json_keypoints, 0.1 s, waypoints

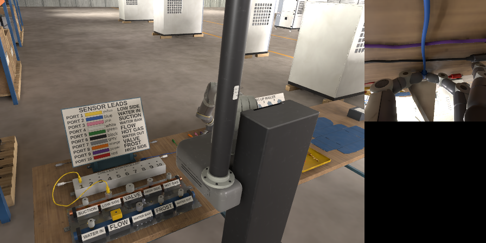R 687 -495 11, 6 -62 -78, 99 -8 14, 6, tips 0 -18 158, 30 113 166, 0 12 161, -30 105 171. Base. Camera -488 540 898, 76 -47 -45, -51 -86 3
{"arm": {"points": [679.7, -421.0, 104.6, 673.9, -494.3, 8.8, 699.6, -496.5, 12.5], "thumb": [0.0, -17.8, 157.8], "index": [30.3, 113.1, 166.0], "middle": [0.0, 11.6, 160.5], "ring": [-30.3, 105.4, 171.2]}, "base": [0.0, 0.0, 0.000]}

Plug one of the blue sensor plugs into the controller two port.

{"arm": {"points": [678.6, -420.2, 117.3, 674.7, -493.8, 22.1, 694.4, -495.5, 24.7], "thumb": [0.0, -1.2, 148.1], "index": [30.3, 103.3, 172.2], "middle": [0.0, -14.3, 142.8], "ring": [-30.3, 99.4, 174.9]}, "base": [0.8, 0.0, 0.000]}
